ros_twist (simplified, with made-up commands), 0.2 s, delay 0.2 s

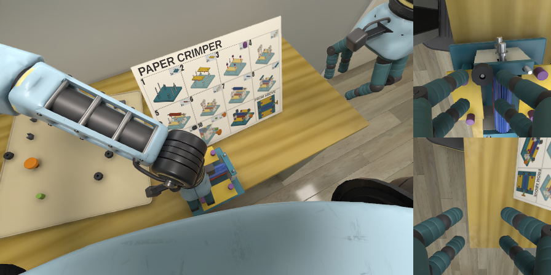R 323 -343 305, 0 0 -100, 97 24 0, 40, tips 19 -28 131, 19 28 131, -19 28 131, -19 -28 132. L 229 -18 99, 1 -8 -100, 99 14 0, 29, tips 19 22 131, 19 -22 131, -19 -22 131, -19 22 131. Base. Head -13 63. Camera 114 -16 601, 44 -10 -89, -22 -98 0

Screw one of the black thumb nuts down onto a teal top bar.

right_twist: {linear: {x: 0.000, y: 0.000, z: 0.000}, angular: {x: 0.00, y: 0.00, z: 0.00}}
right_gripper: {position: 0.040}
right_thumb: {thumb_x: 0.000, thumb_y: 0.000, thumb_z: 0.000}
right_index: {index_x: 0.000, index_y: 0.000, index_z: 0.000}
right_middle: {middle_x: 0.000, middle_y: 0.000, middle_z: 0.000}
right_ring: {ring_x: 0.000, ring_y: 0.000, ring_z: 0.000}
left_twist: {linear: {x: 0.000, y: 0.000, z: 0.000}, angular: {x: 0.00, y: 0.00, z: 0.00}}
left_gripper: {position: 0.029}
left_thumb: {thumb_x: 0.000, thumb_y: 0.000, thumb_z: 0.000}
left_index: {index_x: 0.000, index_y: 0.000, index_z: 0.000}
left_middle: {middle_x: 0.000, middle_y: 0.000, middle_z: 0.000}
left_ring: {ring_x: 0.000, ring_y: 0.000, ring_z: 0.000}
cmd_vel: {linear: {x: 0.000, y: 0.000}, angular: {z: 0.00}}
head: {pan: 0.00, tilt: 0.00}
